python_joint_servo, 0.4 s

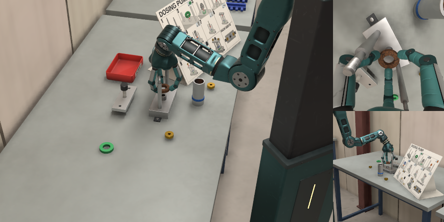R joints -34 6 100 -27 -76 -137, 428 175 86, 1 0 -100, -99 17 -1, 41, tips 0 -28 152, 26 15 152, -24 14 152. Torso joints 827. Base. Camera -834 789 1075, 70 -35 -62, -44 -90 1
arm.servo_j([-0.594, 0.113, 1.745, -0.477, -1.335, -2.392])
arm.gripper.move(0.041)
arm.move_thumb(0.000, -0.028, 0.152)
arm.move_index(0.026, 0.015, 0.152)
arm.move_middle(-0.024, 0.014, 0.152)
torso.move(0.827)
base.move(0.000, 0.000, 0.000)

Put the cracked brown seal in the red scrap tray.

arm.servo_j([-0.576, 0.291, 1.719, -0.455, -1.466, -2.478])
arm.gripper.move(0.026)
arm.move_thumb(0.000, -0.017, 0.147)
arm.move_index(0.010, 0.006, 0.145)
arm.move_middle(-0.009, 0.006, 0.146)
